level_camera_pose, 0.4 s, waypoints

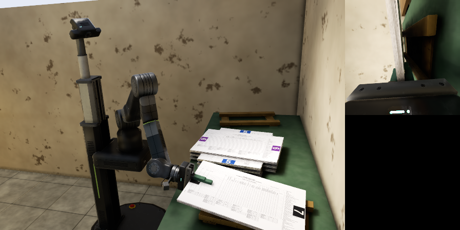R 103 632 990, 91 16 -39, -14 99 7, 10. Base. Camera 1562, -2 33 95, 100 6 0
R526658498591516461486599507010 B500500500

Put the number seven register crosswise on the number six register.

R526644497591511460491599505000
